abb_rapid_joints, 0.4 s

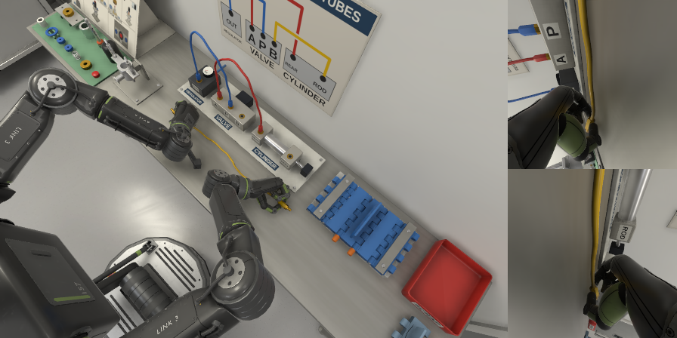R joints 102 16 -129 90 -132 92 -120, 573 -231 3, 2 -84 -54, 100 4 -2, 2, tips 17 34 106, 19 58 106, 7 44 66, -9 40 59, -21 40 53. L joints 98 19 -122 90 45 -98 59, 564 234 4, -4 83 -55, -100 -3 2, 2, tips 17 -34 106, 19 -58 107, 7 -44 63, -10 -41 57, -22 -41 52. Torso joints 325. Base. Camera 363 -298 789, 28 25 -93, 69 -73 1
T_ROB_R: MoveAbsJ [102.2,16.2,-128.7,90.2,-132.3,91.6,-119.9], vmax, fine, tool0;
T_ROB_R: g_MoveTo 2.2;
T_ROB_R: Set_thumb [17.1,33.9,105.7];
T_ROB_R: Set_index [18.8,58.4,106.3];
T_ROB_R: Set_middle [6.7,43.7,65.7];
T_ROB_R: Set_ring [-9.5,40.4,58.8];
T_ROB_R: Set_little [-21.1,39.9,53.2];
T_ROB_L: MoveAbsJ [98.0,18.8,-121.7,89.9,45.2,-97.8,58.8], vmax, fine, tool0;
T_ROB_L: g_MoveTo 2.1;
T_ROB_L: Set_thumb [17.2,-33.6,106.2];
T_ROB_L: Set_index [18.5,-57.5,107.3];
T_ROB_L: Set_middle [6.7,-44.0,63.4];
T_ROB_L: Set_ring [-10.3,-41.4,56.9];
T_ROB_L: Set_little [-21.7,-41.0,51.7];
Set_torso [325.1];
Set_base [0.0,0.0,0.0];

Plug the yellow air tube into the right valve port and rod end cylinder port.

T_ROB_R: MoveAbsJ [105.9,21.3,-125.2,93.9,-129.4,88.5,-120.6], vmax, fine, tool0;
T_ROB_R: g_MoveTo 0.0;
T_ROB_R: Set_thumb [17.4,35.8,104.9];
T_ROB_R: Set_index [18.8,56.2,106.2];
T_ROB_R: Set_middle [6.7,44.2,63.3];
T_ROB_R: Set_ring [-10.4,41.4,56.5];
T_ROB_R: Set_little [-21.3,41.4,51.8];
T_ROB_L: MoveAbsJ [101.0,23.8,-117.3,93.7,47.9,-95.5,58.0], vmax, fine, tool0;
T_ROB_L: g_MoveTo 0.0;
T_ROB_L: Set_thumb [18.4,-35.6,104.4];
T_ROB_L: Set_index [19.1,-54.9,106.4];
T_ROB_L: Set_middle [6.7,-44.5,63.0];
T_ROB_L: Set_ring [-10.1,-42.4,56.1];
T_ROB_L: Set_little [-21.6,-42.0,50.9];
Set_base [0.1,-0.1,0.0];
